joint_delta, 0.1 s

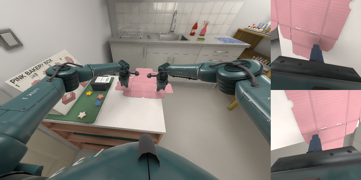R joints 92 10 -124 53 -75 56 -51, 634 -116 53, 21 0 -98, 98 4 21, 0. L joints 84 15 -102 53 -96 64 -49, 647 131 58, 25 0 -97, -97 1 -25, 0. Torso joints 398. Base. Head 6 43. Camera 112 9 530, 72 7 -69, 10 -100 0

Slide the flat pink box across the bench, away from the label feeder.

R484490499479496488509500 L487491501477498485502501 B500500500
